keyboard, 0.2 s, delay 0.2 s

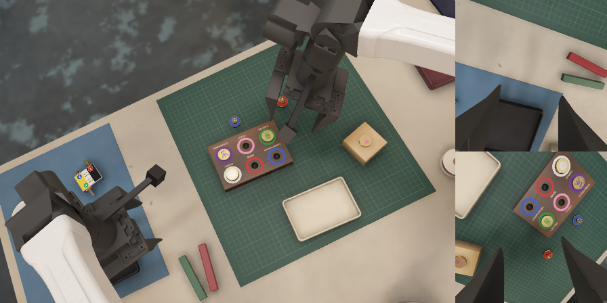R 38 724 296, -20 98 -7, -94 -18 29, 75. L -227 745 125, 13 99 8, 52 0 -85, 75. Camera 853, -11 94 32, 99 11 0

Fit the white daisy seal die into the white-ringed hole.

-
